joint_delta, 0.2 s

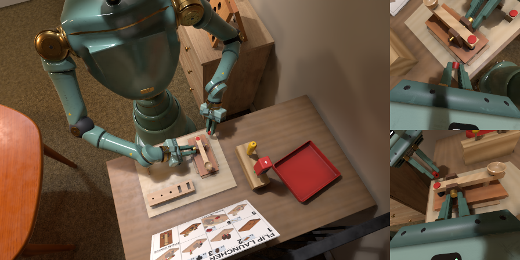R joints 42 14 -65 74 -99 47 -79, 440 103 54, 1 88 -48, 100 -1 0, 15. L joints -2 44 -24 127 50 -73 3, 383 214 60, 49 -29 -82, -79 -55 -28, 15. Torso joints 375. Base. Camera 798 33 1078, -40 10 -91, 33 94 -4

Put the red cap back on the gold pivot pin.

R500500500500500499501486 L519521480480495568394485 B500500500
